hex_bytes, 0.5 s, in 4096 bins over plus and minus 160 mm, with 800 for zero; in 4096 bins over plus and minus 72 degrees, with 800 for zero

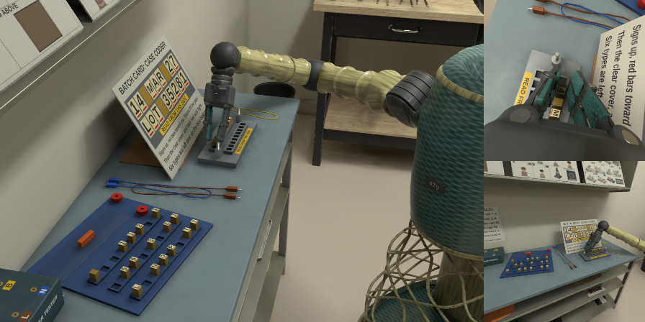R -74 871 1558, -13 85 -51, -97 0 25, 23. Base. Camera 939, 0 52 85, 100 -1 0

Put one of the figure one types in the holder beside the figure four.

B3E8617AF7F682080BC3D800800800
